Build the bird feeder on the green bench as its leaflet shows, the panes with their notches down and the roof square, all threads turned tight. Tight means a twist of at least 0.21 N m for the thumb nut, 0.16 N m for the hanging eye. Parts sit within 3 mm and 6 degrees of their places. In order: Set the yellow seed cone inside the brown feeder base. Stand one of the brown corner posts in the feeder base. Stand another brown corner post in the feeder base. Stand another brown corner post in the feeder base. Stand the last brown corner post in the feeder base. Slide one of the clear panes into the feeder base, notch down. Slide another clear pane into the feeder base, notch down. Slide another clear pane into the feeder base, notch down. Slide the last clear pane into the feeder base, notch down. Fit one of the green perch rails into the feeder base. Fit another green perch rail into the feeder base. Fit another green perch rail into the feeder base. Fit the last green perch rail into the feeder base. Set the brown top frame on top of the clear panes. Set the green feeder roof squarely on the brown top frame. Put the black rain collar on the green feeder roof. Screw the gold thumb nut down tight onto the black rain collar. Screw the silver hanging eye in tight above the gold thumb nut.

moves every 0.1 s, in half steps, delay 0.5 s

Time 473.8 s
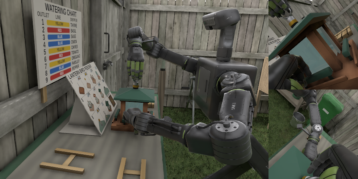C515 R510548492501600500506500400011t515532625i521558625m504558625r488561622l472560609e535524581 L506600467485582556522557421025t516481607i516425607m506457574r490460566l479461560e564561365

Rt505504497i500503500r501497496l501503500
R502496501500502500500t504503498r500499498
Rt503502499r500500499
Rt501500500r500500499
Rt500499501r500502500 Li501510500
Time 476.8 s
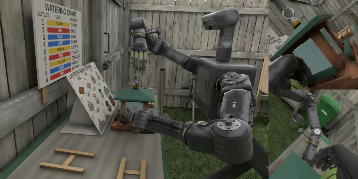C515 R515537495501600500505500400056t515511625i521583626m504583625r488583622l473584610e538518581 L505598464487583555522556420021t516481607i517434608m506457574r490460566l479461560e564560364

R590492557 L444446424491472489500
R589492556 L449446424492470488500t500503501i499495501
R576492546 L469442419490468487500t499509508i499492507
R557494532 L494440417489468488500i499493507
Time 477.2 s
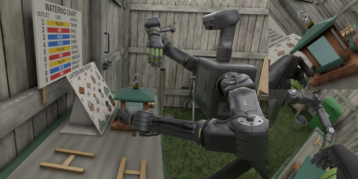C515 R537534508501600500505500400060t515509625i521584625m504584625r488584622l473587609e551518598 L500591444486584552528554420025t516481607i516426608m506457574r490460566l479461560e574554359

R531496519 L522442417489468488500i499495506
R512498507 L548446420491470489500t499502502
L563450425491472489500t500501501i500499501
R502498501500500500500 L568454432492474488500
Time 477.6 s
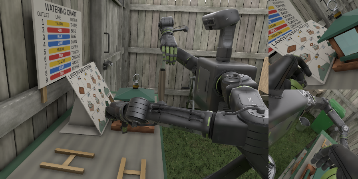C515 R553532518501600500505499400060t515509625i521584625m504584625r488584622l473587609e560520606 L490581429483588544547546425028t516483608i516423609m506457574r490460566l479461560e575550358

L557462444495480491500
L543470458495484493500
R499500502 L524484478
L508494494
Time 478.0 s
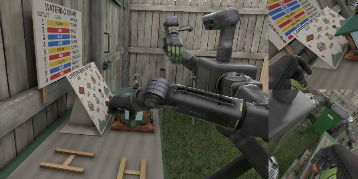C515 R559532521501600500505500400060t515509625i521584625m504584625r488584622l473587609e566521610 L496569410482593532567536435039t515490615i515416616m506457574r490460566l479461560e587545355

L500498500498500499500
hold
hold
hold
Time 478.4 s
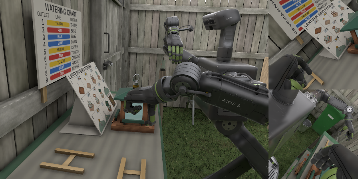C515 R559532521501600500505500400060t515509625i521584625m504584625r488584622l473587609e566521610 L507562398483595526578529444039t515491615i515416616m506457574r490460566l479461560e603543354

L500500503
R500498503
Re506496502
hold
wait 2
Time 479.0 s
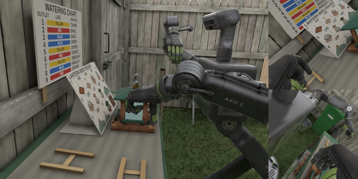C515 R559532521501600500505500400060t515509625i521584625m504584625r488584622l473587609e565521610 L507562398483595525578528444039t515491615i515416616m506457574r490460566l479461560e603543354

hold
hold
hold
hold
hold
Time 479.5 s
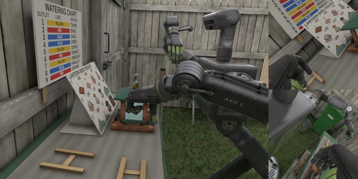C515 R559532521501600500505500400060t515509625i521584625m504584625r488584622l473587609e566521610 L507562398483595525578528444039t515491615i515416616m506457574r490460566l479461560e603543354

hold
hold
hold
hold
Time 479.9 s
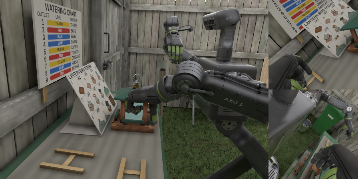C515 R559532521501600500505500400060t515509625i521584625m504584625r488584622l473587609e566521610 L507562398484595525578528444039t515491615i515416616m506457574r490460566l479461560e603543354

hold
hold
hold
hold
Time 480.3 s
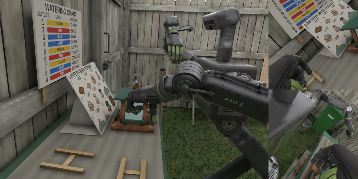C515 R559532521501600500505500400060t515509625i521584625m504584625r488584622l473587609e566521610 L507562398483595525578528444039t515491615i515416616m506457574r490460566l479461560e603543354

done
